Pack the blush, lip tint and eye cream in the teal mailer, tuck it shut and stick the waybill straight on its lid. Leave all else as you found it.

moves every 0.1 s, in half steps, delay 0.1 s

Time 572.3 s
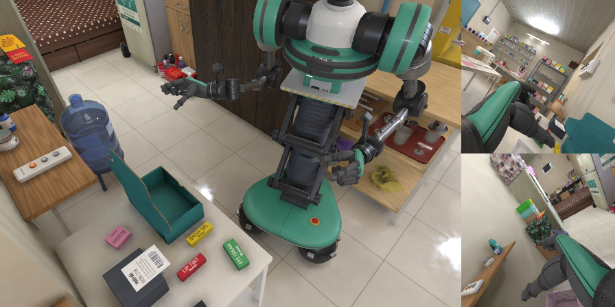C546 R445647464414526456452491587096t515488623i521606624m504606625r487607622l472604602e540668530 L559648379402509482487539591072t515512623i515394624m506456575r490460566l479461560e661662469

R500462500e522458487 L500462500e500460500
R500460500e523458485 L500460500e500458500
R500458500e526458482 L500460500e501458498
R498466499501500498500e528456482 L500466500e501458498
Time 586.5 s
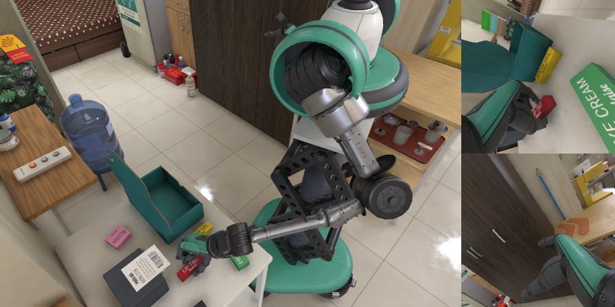C546 R550636567458527587589491545096t515488623i521606624m504606625r487607622l472604602e610654463 L469702337464587466569500427015t515475625i515432626m506456574r490460566l479461560e580634346

Lt500494500i500505500
Lt500495500i500505500
Lt500497499i500504499
Lt500493497i501508497m500500498r500499498l500500498
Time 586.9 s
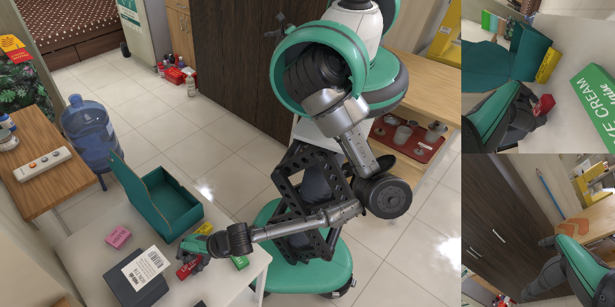C546 R550636567458527587589491545096t515488623i521606624m504606625r487607622l472604602e610654463 L469702337464587466569500427010t515471625i515435626m506456574r490460566l479461560e580634346

Lt501491497i502509497m500500497r500500497
Lt501490497m500500497r500500497l501500497
Lm500500497r500500497
Li501509498m500500497r500500497l501500498
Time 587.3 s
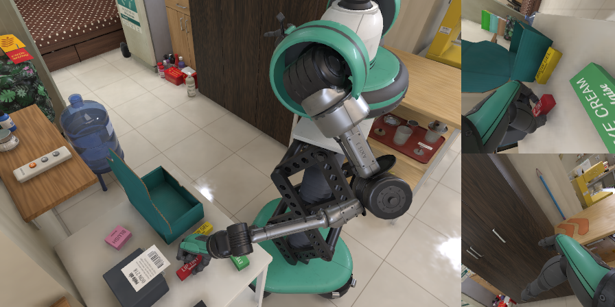C546 R550636567458527587589491545096t515488623i521606624m504606625r487607622l472604602e610654463 L469702337464587466569500427009t515471624i516436625m506456570r490460563l479461556e580634346

Lm500500497r500500497l500500498
hold
L506492505t501491498m500500497r500500497l500500498
L518478516499502504500
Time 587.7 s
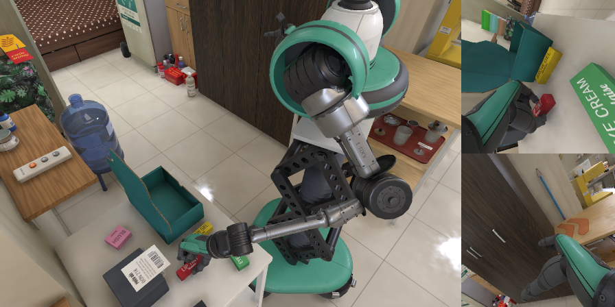C546 R550636567458527587589491545096t515488623i521606624m504606625r487607622l472604602e610654463 L470702337464587466569500427009t515470624i516436626m506456567r491460559l479461554e580634346

L528462535499504504500m500500497r500499498l500499498
L531452553500506500500
L523446565501506496500e530474505
L511446570501506493500m500499498r499499499l500499499e514482496
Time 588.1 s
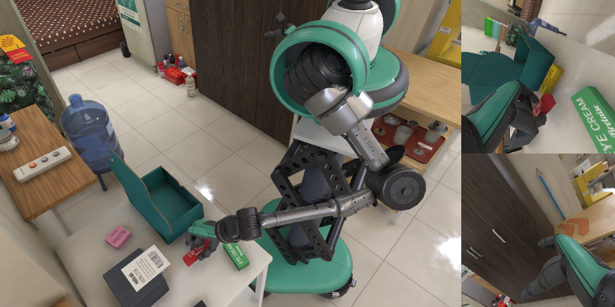C546 R550636567458527587589491545096t515488623i521606624m504606625r487607622l472604602e610654463 L475692347462586467566500425009t515471624i516436626m506456564r491459558l479460552e588629349

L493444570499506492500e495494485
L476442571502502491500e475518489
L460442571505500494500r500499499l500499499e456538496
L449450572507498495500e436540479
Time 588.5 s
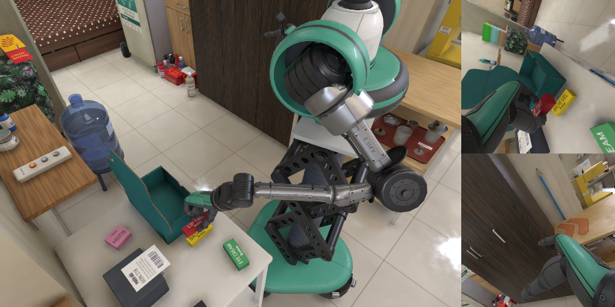C546 R550636567458527587589491545096t515488623i521606624m504606625r487607622l472604602e610654463 L471680362466589469564498424010t515471624i516436626m506455562r490459557l478458551e583632348

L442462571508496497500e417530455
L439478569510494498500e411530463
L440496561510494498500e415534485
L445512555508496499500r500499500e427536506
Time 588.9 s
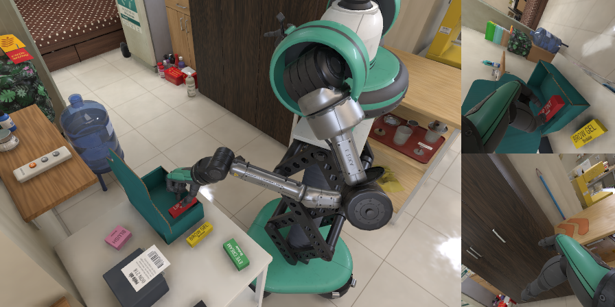C546 R550636567458527587589491545096t515488623i521606624m504606625r487607622l472604602e610654463 L459676377469591473567501426000t516463623i517444624m506455562r490458556l478458551e566639342

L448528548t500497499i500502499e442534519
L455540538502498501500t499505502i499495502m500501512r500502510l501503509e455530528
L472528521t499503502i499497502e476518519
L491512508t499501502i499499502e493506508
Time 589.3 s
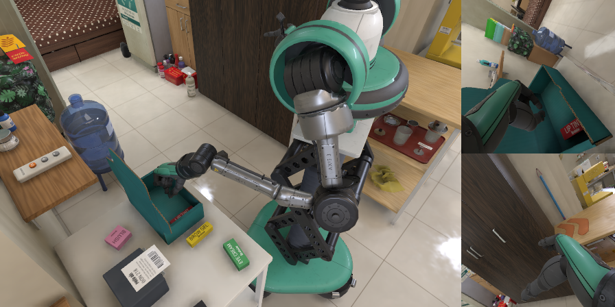C546 R550636567458527587589491545096t515488623i521606624m504606625r487607622l472604602e610654463 L449682385469592474568502427001t516465624i516441625m507457572r490460564l479461558e556645346

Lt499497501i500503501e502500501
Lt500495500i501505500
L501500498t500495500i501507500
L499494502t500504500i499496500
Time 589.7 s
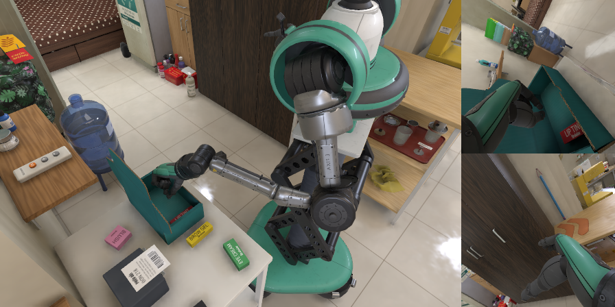C546 R550636567458527587589491545096t515488623i521606624m504606625r487607622l472604602e610654463 L450682385469592474568502427000t515461624i516445626m506456574r490460566l479461560e556645346

L499476502499502502500t500511500i499489500
L499454502495504503500t500516500i499483500
L497434503493504505500t500517500i499482500
L495416503493504505500t500518500i499482500
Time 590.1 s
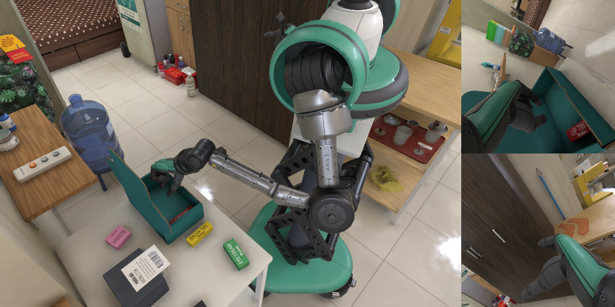C546 R550636567458527587589491545096t515488623i521606624m504606625r487607622l472604602e610654463 L449674385467590472567502425018t515476625i515430626m506456574r490460566l479461560e553645344

L490402502493504505500t500518500i500483500
L484396500493504505500t500518500i500483500
L480396499
L477396496
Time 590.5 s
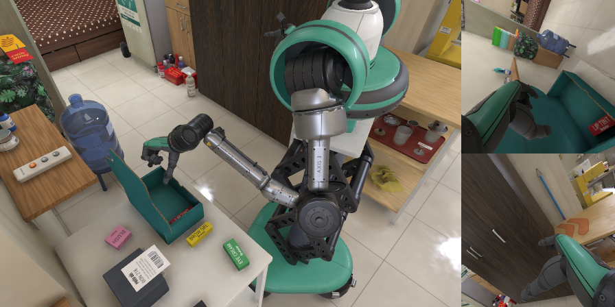C546 R550636567458527587589491545096t515488623i521606624m504606625r487607622l472604602e610654463 L446652385463588470565501424050t515498625i515408626m506456574r490460566l479461560e542644341

L470396492
L465402489501496496500e397484501
L460414482504494493500
L456430478506494490500
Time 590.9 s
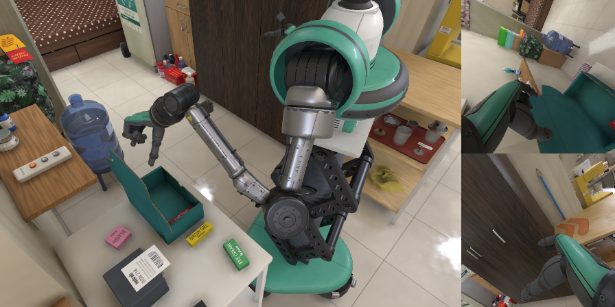C546 R550636567458527587589491545096t515488623i521606624m504606625r487607622l472604602e610654463 L440634383465589470566500425053t515500625i515407626m506456574r490460566l479461560e526642340

L455448472508492488500
L458466469509492487500
L459486468511492484500
L457502464513492482500
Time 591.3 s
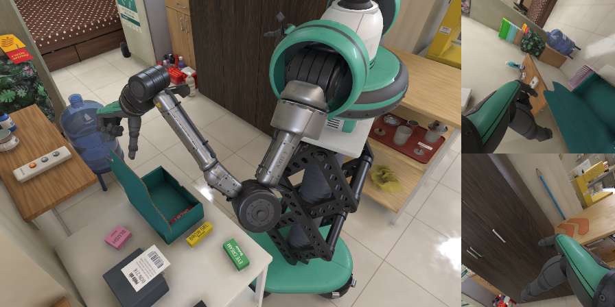C546 R550636567458527587589491545096t515488623i521606624m504606625r487607622l472604602e610654463 L431625377475593474569498428053t515500625i515407626m506456574r490460566l479461560e510635340

L456520459514492480500
L453538457517490477500
L451556453519490474500
L452572454521490473500
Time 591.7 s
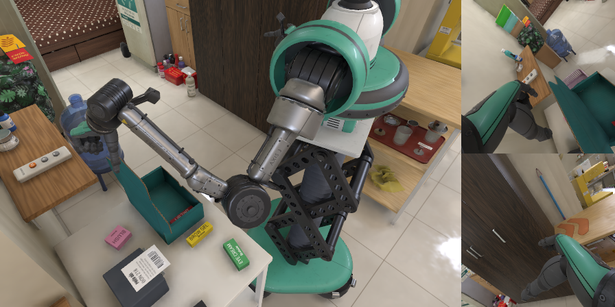C546 R550636567458527587589491545096t515488623i521606624m504606625r487607622l472604602e610654463 L422631369493598484574494432053t515500625i515407626m506456574r490460566l479461560e505632341

L457586458521492476500
L463594463521492479500
L469598468521490481500
L474600475521490484500
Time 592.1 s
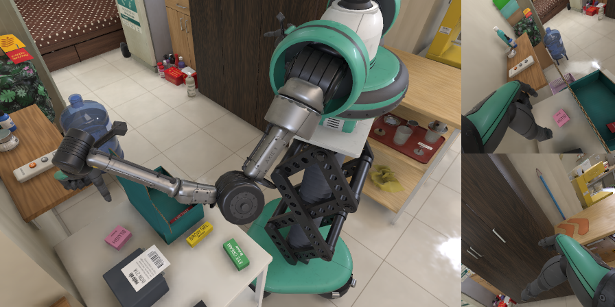C546 R550636567458527587589491545096t515488623i521606624m504606625r487607622l472604602e610654463 L413652360513599502577491436053t515500625i515407626m506456574r490460566l479461560e501632343

L480604480519488487500
L485606484519488490500
L491608492518488494500
L495606496517486499500
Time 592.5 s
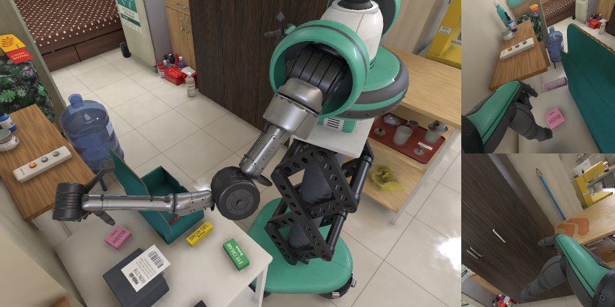C546 R550636567458527587589491545096t515488623i521606624m504606625r487607622l472604602e610654463 L411671358521596516580492441053t515500625i515407626m506456574r490460566l479461560e499633346

L500600500513486500500
L503586503511488502500
L505568507509490502500
L503546505505492504500
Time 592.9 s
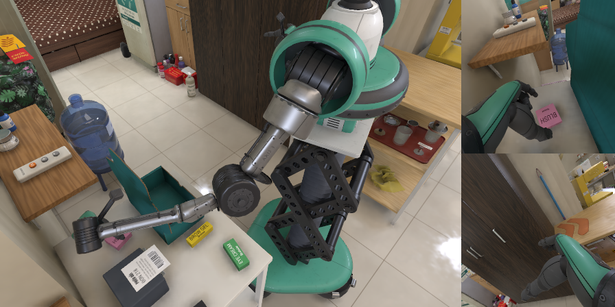C546 R550636567458527587589491545096t515488623i521606624m504606625r487607622l472604602e610654463 L411692359519594529586498449053t515500625i515407626m506456574r490460566l479461560e500636351

L503522503
L501506498
L500500500500500500500
hold
hold
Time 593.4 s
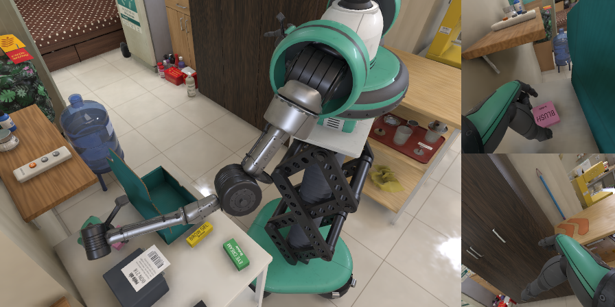C546 R550636567458527587589491545096t515488623i521606624m504606625r487607622l472604602e610654463 L411695359517594530587500450053t515500625i515407626m506456574r490460566l479461560e501637352

L500500500
L500504500
L502508501
L500510503
L502510504
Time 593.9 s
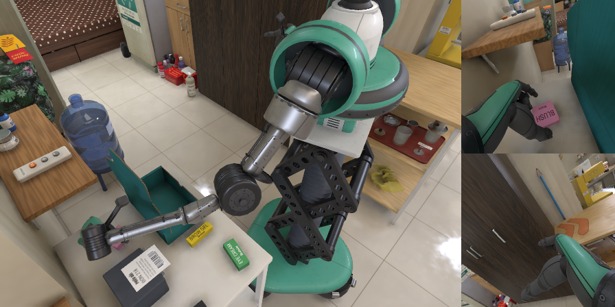C546 R550636567458527587589491545096t515488623i521606624m504606625r487607622l472604602e610654463 L411697359517594530587500450053t515500625i515407626m506456574r490460566l479461560e501637352

L503510503
L502510501
L502510501
L500510503
